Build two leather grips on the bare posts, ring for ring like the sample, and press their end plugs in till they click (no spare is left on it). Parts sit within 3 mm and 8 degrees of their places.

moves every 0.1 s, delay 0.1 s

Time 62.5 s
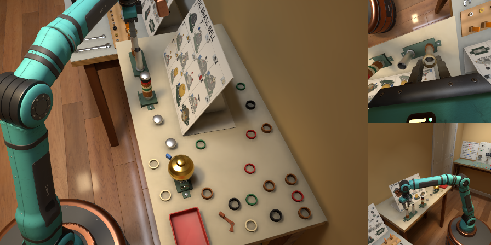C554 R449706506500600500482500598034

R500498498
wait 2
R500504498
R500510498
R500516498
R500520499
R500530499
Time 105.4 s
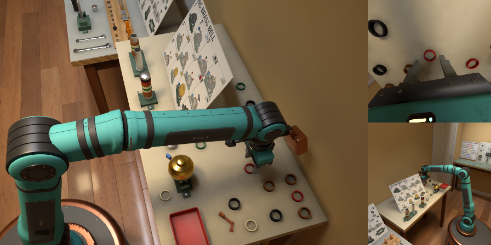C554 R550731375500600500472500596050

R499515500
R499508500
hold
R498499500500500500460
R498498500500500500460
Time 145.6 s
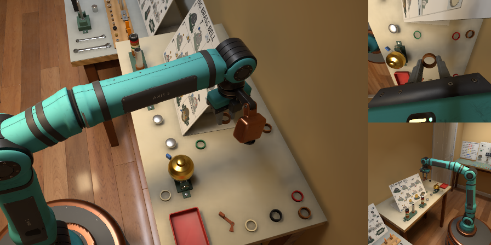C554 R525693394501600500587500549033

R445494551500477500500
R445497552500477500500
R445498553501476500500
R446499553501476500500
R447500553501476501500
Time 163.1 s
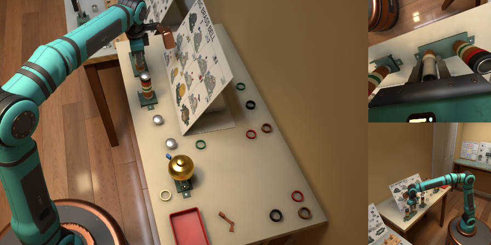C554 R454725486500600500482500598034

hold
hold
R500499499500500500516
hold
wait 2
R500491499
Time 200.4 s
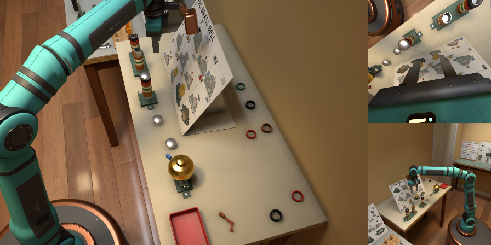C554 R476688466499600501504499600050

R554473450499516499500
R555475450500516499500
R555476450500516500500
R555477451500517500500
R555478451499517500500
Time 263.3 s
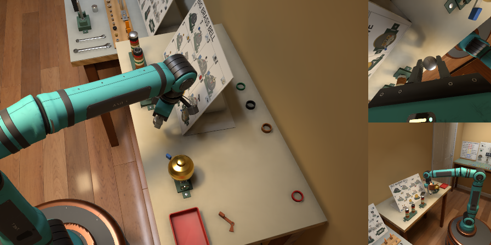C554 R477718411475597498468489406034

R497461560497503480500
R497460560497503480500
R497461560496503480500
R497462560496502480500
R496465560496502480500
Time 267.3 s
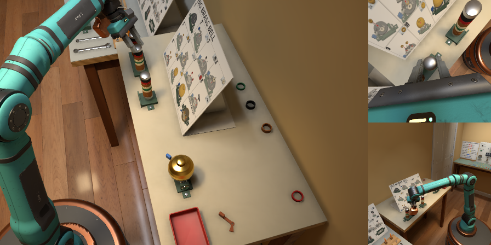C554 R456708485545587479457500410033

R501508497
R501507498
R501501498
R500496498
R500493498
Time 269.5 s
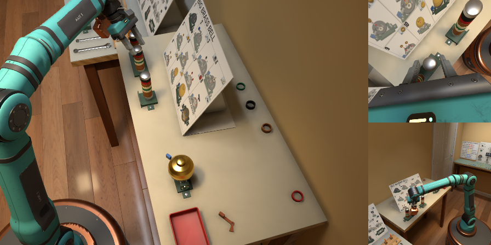C554 R455708485545587478457500410051

R475446489
R473448489
R477457490
R486474494
R493486496
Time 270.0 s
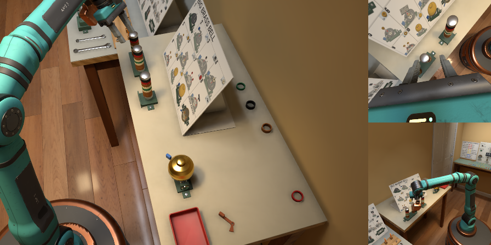C554 R447690482545587479457500410051

hold
hold
hold
hold
hold
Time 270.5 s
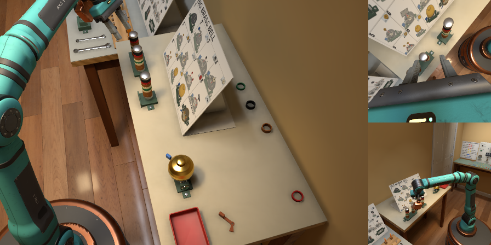C554 R445687481545587478457500410051

hold
hold
hold
hold
hold
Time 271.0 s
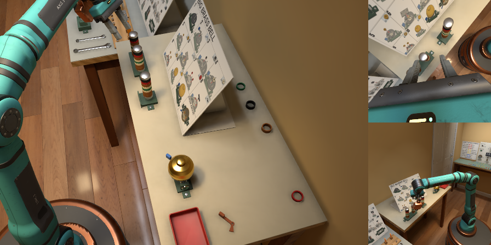C554 R445687481545587478457500410051

done
